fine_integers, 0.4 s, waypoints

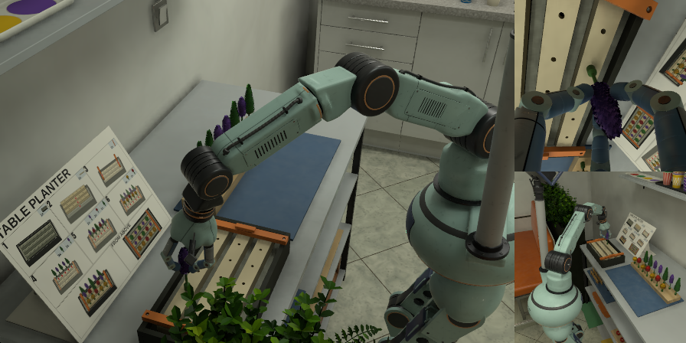R 506 482 144, 24 1 -97, 96 -17 23, 21, tips 0 -17 146, 17 10 146, -15 9 146. Base. Camera 80 1215 981, 28 -76 -59, -94 -34 0
50588,48182,14399,22752,19240,2815,2061,0,-1687,14605,1730,1035,14580,-1539,913,14626,0,0,0

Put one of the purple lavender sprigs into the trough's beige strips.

50618,48223,14227,22632,19198,2715,3081,0,-2328,14606,2020,1202,14569,-2017,1223,14615,-36,-23,-1
